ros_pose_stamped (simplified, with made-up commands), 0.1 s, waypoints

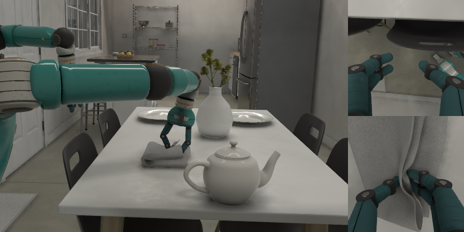R 644 -161 780, -14 14 -98, 68 -71 -20, 8, tips 0 -15 145, 12 11 147, -12 10 147. L 472 170 905, 14 0 -99, -73 -68 -11, 45, tips 0 31 146, 12 -31 147, -12 -31 147. Camera -246 -1051 1140, 69 70 -19, 71 -70 2
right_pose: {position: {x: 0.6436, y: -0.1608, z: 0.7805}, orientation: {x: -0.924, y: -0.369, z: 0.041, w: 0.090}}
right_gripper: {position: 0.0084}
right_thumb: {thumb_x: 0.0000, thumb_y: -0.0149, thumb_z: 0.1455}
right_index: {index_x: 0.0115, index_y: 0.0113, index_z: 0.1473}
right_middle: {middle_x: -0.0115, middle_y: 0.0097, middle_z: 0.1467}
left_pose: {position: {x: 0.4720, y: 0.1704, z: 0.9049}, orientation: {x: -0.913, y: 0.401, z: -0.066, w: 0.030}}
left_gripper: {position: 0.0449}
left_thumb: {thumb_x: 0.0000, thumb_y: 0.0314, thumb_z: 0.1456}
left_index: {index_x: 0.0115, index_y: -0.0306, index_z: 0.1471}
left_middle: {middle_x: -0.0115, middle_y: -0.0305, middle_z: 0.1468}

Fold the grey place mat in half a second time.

right_pose: {position: {x: 0.6446, y: -0.1621, z: 0.7819}, orientation: {x: -0.925, y: -0.369, z: 0.039, w: 0.085}}
right_gripper: {position: 0.0000}
right_thumb: {thumb_x: 0.0000, thumb_y: -0.0090, thumb_z: 0.1456}
right_index: {index_x: 0.0115, index_y: 0.0029, index_z: 0.1464}
right_middle: {middle_x: -0.0115, middle_y: 0.0031, middle_z: 0.1469}
left_pose: {position: {x: 0.4724, y: 0.1699, z: 0.9047}, orientation: {x: -0.913, y: 0.401, z: -0.065, w: 0.030}}
left_gripper: {position: 0.0445}
left_thumb: {thumb_x: 0.0000, thumb_y: 0.0315, thumb_z: 0.1454}
left_index: {index_x: 0.0115, index_y: -0.0308, index_z: 0.1471}
left_middle: {middle_x: -0.0115, middle_y: -0.0302, middle_z: 0.1467}
